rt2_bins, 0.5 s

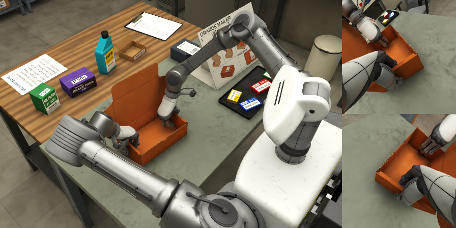R 590 -203 26, -4 -32 -95, 5 95 -32, 5, tips 17 38 133, 23 59 133, 6 60 131, -11 47 60. L 616 44 39, 1 13 -99, 10 99 13, 4, tips 18 -44 132, 24 -63 134, 6 -64 133, -11 -64 130. Base. Camera -33 510 1087, 46 -51 -73, -75 -66 -1

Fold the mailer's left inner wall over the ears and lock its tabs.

0 127 128 132 126 128 126 255 124 96 146 128 139 133 129 138 132 128 128 128 129 128 125 127 127 129 255 128 128 128 128 128 128 128 129 128 128 130 127 128 128 128
